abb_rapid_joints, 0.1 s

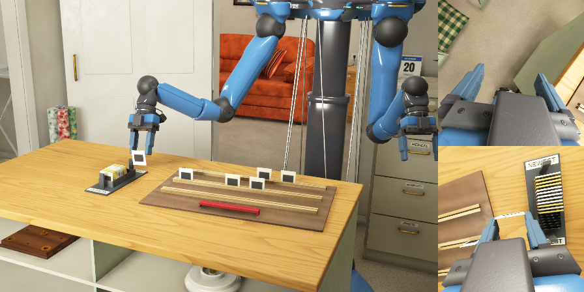R joints 41 29 89 19 -99 -28, 563 -535 115, 44 6 -90, -9 -99 -11, 49. L joints 21 -5 142 0 -109 0, 411 344 147, 45 17 -88, 36 -93 0, 94. Torso joints 698. Base. Camera 1998 205 629, -91 -29 -30, -31 95 1
T_ROB_R: MoveAbsJ [40.8,29.4,88.5,19.5,-99.2,-27.8], vmax, fine, tool0;
T_ROB_R: g_MoveTo 49.2;
T_ROB_L: MoveAbsJ [21.4,-4.6,142.5,0.3,-109.4,-0.2], vmax, fine, tool0;
T_ROB_L: g_MoveTo 94.0;
Set_torso [698.2];
Set_base [0.0,0.0,0.0];

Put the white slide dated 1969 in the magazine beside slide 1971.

T_ROB_R: MoveAbsJ [45.8,32.6,82.8,21.5,-98.5,-31.2], vmax, fine, tool0;
T_ROB_R: g_MoveTo 44.3;
T_ROB_L: MoveAbsJ [21.3,-4.6,142.5,0.2,-109.4,-0.2], vmax, fine, tool0;
Set_base [0.2,0.0,0.0];
